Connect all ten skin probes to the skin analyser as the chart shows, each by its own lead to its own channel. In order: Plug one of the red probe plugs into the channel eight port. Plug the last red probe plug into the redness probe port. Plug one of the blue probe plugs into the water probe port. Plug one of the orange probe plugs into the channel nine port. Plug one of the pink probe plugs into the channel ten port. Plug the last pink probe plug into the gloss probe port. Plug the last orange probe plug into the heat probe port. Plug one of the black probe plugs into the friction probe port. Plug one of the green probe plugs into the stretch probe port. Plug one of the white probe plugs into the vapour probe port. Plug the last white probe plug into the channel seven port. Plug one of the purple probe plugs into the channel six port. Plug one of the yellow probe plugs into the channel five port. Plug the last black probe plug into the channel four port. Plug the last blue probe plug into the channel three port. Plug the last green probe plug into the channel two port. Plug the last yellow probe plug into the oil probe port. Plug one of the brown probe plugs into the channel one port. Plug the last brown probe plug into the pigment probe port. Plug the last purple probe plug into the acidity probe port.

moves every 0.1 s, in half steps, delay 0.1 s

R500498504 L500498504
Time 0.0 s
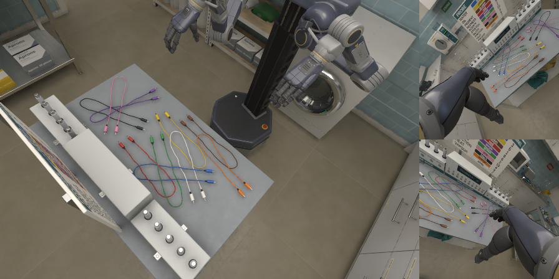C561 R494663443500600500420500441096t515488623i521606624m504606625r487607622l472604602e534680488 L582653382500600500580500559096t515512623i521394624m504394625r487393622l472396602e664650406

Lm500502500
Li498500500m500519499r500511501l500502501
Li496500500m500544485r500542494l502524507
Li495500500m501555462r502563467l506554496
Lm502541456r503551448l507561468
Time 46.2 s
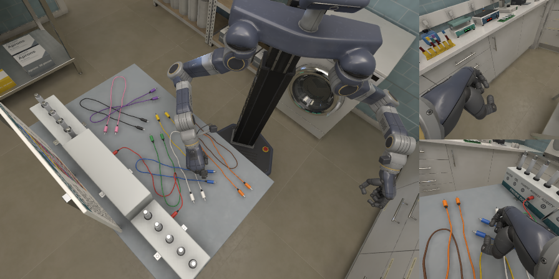C561 R524739343543591500498500400014t517527606i518567607m506543574r490540566l479539559e489708445 L674715310461591484462500592009t517470606i518435608m507457574r490460566l479461560e714694412

R513542500
R504532503e509508504
R499520503e503502505
R499512503
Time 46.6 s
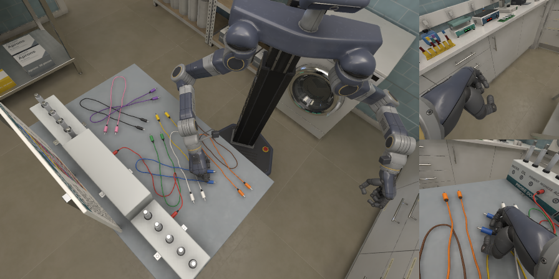C561 R526748343542591500499500400014t517527606i518567607m506543574r490540566l479539559e493712446 L674715310461590484462500592009t517470606i518435608m507457574r490460566l479461560e714694412

R501504502
hold
hold
Rt500499501
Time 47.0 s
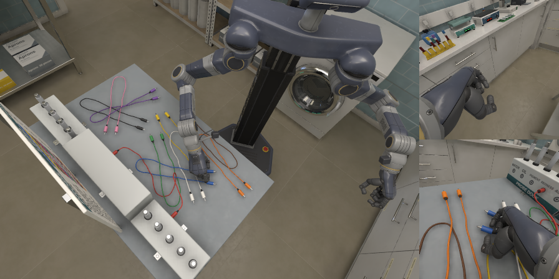C561 R526748343542591500499500400013t517527606i518567607m506543574r490540566l479539559e493712446 L674715310461590484462500592009t517470606i518435608m507457574r490460566l479461560e714694412

hold
Rt500504501i500496501
hold
Ri500495500
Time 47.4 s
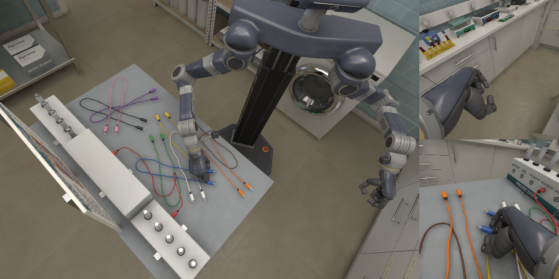C561 R526748343542591500499500400010t518529607i518565608m506543574r490540566l479539559e493712446 L674715310461590484462500592009t517470606i518435608m507457574r490460566l479461560e714694411

Rt500503500i501495500
Ri501495500
Rt500502500i501495500
Rt499502500i500495500
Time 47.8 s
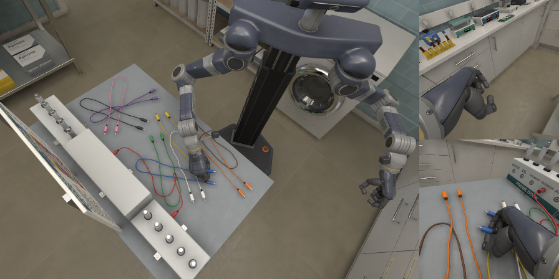C561 R526748343542591500499500400005t518532606i519560608m506543574r490540566l479539559e493712446 L674715310461590484462500592009t517470606i518435608m507457574r490460566l479461560e714694411

Rt500501500i500499500
Rt500503498i500496498m500500499
Rt501508496i502492495m500500497r500500497l500501498
Rt501511494i502489493l501500497
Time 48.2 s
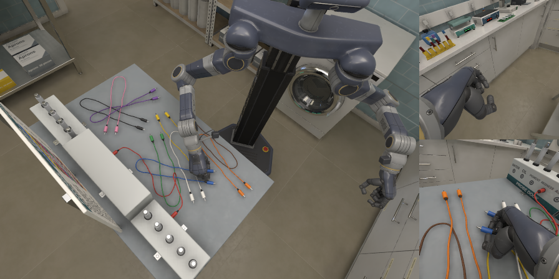C561 R526748343542591500499500400003t518533606i518558608m506543573r490540566l479539559e493712446 L674715310461590484462500592009t517470606i518435608m507457574r490460566l479461560e714694412

Rt501508496i502491495m500500497r500500497l501501497
R501496502t500506498i500494498m500500497r500500497l501501498
R499490503t500504499i501495499m500500497l501500498
R496480502498502501500m500500497r500500497l500500498
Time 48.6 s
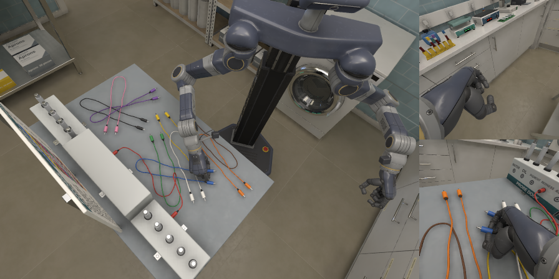C561 R526748343542591500499500400002t518534606i519558608m506544569r490540562l479540555e493712446 L674715310461590484462500592009t517470606i518435608m507457574r490460566l479461560e714694412

R493470499500508500500i501494497m500500497l500500498
R487466497500518500500m500500497r500501497l500500498
R482466496502526499500
R475466495502534499500m500501497r500501498l500501498
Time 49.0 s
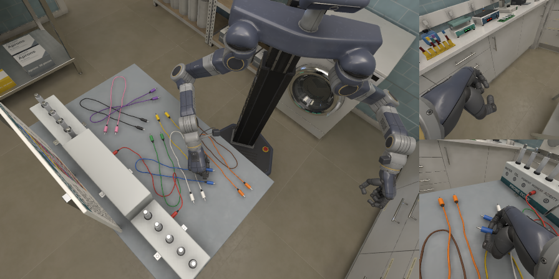C561 R523741342542591495486501401002t518534606i518558608m506544565r490541558l479540553e493712447 L674715310461590484462500592009t517470606i518435608m507457574r490460566l479461560e714694412

R472466494502536499500
R472466494502538499500
R475466495502538499500m500501499r500501499l500501499
R477466494502536499500e496500484
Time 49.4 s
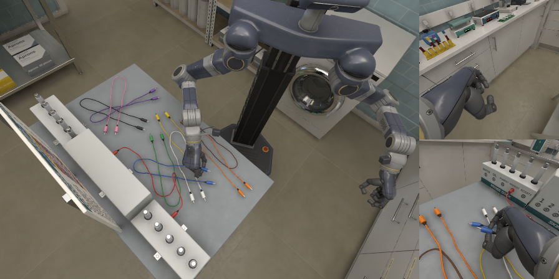C561 R517734340540590484459502409003t518534606i518558608m506545563r490541557l478541551e494714446 L674715310461591484462500592009t517470606i518435608m507457574r490460566l479461560e714694412

R476468492503534501500
R475472490503534501500r499501499
R477476485502536499500
R476480479501536497500
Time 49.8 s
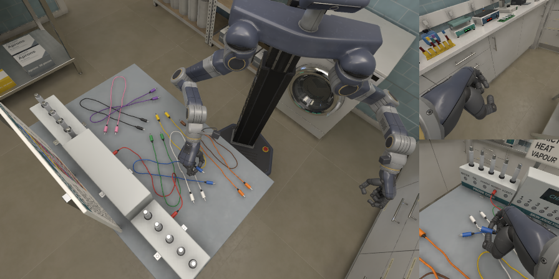C561 R512728338535591477439504421003t518534606i518558608m506545562r490542556l478542551e493713442 L674715310461591484462500592009t517470606i518435608m507457574r490460566l479461560e714694412

R477482473501538497500
R478484471502538499500e487490444
R478484471502538499500t500505497i501493496e484486443
R478486471502536499500t500504498i501494497e489486443
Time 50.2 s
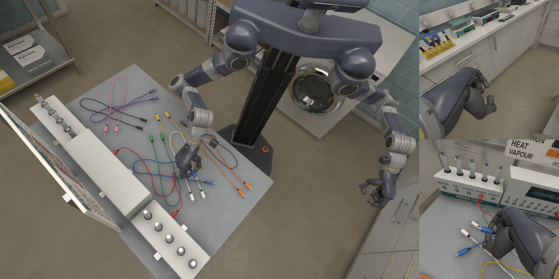C561 R506724330528590468417506444003t518534606i518558608m506545562r490543556l478542551e491712428 L674715310461591484462500592009t517470606i518435608m507457574r490460566l479461560e714694412

R479486472502534499500e494486445
R486488471500534500500e498486443
R494490467499536498500e503486436
R504494464501538497500e509486428
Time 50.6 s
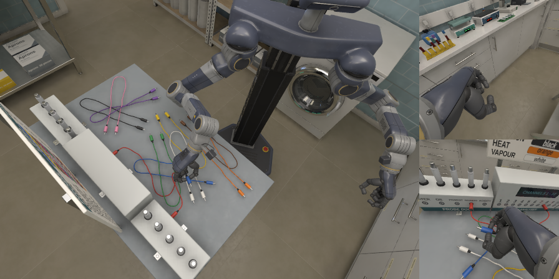C561 R503721323520590462405508468003t518534606i518558608m506545562r490543556l478542551e490709415 L674715310461591484462500592009t517470606i518435608m507457574r490460566l479461560e714694412

R513496464501538497500e516484425
R519498463499538498500e520484425
R520498465500536500500
R520500465502536499500
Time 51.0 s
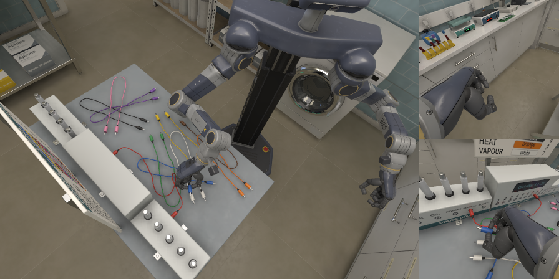C561 R506721314510590458400509496003t517534606i518558608m506545562r490543556l478542551e495706399 L674715310461591484462500592009t517470606i518435608m507457574r490460566l479461560e714694412

R519498466499536498500
R514500470499534498500
R507502478499536498500t501504498
R495506489499536498500
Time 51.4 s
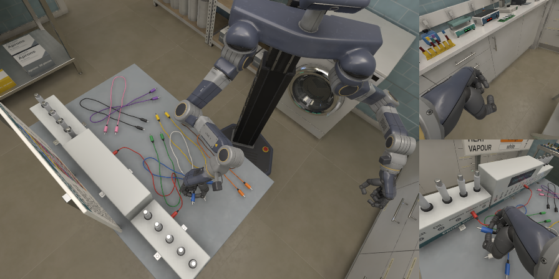C561 R509721308501590457403510520003t517534606i518558608m506545562r490543556l478542551e500703389 L674715310461591484462500592009t517470606i518435608m507457574r490460566l479461560e714694412

R479512504499536498500e515494481
R471516514499538498500e507498492
R467516519498538496500e490484494
R467516519498534496500e469460496
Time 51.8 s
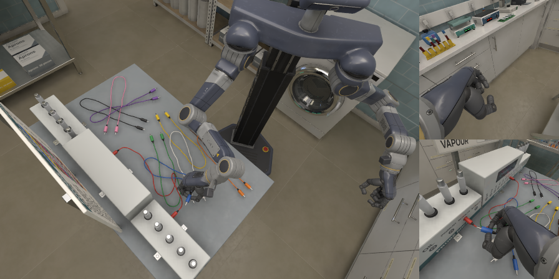C561 R504724308490590458412512546003t518534606i518558608m506545562r490543556l478542551e505702384 L674715310461590484462500592009t517470606i518435608m507457574r490460566l479461560e714694412

R467514519499532498500t500505498i501493496e464452496
R474510515500528500500t501506497i502492495e477462494
R481506512500520500500t500505498i501493496e489480496
R490502507499510498500t500504498i501494497e495490498
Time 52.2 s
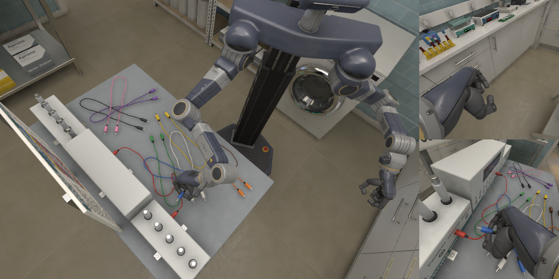C561 R498727312481590460425513565003t518534606i519557608m506545562r490543556l478542551e499694383 L674715310461590484462500592009t517470606i518435608m507457574r490460566l479461560e714694412

R496502506
hold
hold
hold
B502503500
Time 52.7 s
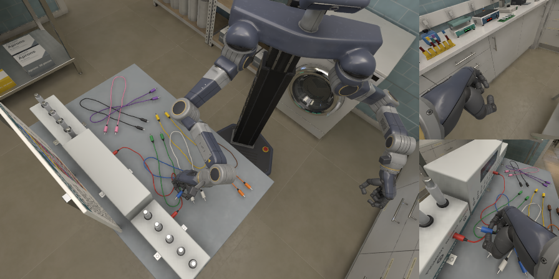C561 R497728312481590460427514567003t518534606i518558608m506545562r490543556l478542551e498693383 L674715310461590484462500592009t517470606i518435608m507457574r490460566l479461560e714694412

B507512500
B514524500
B521535500
B526543500
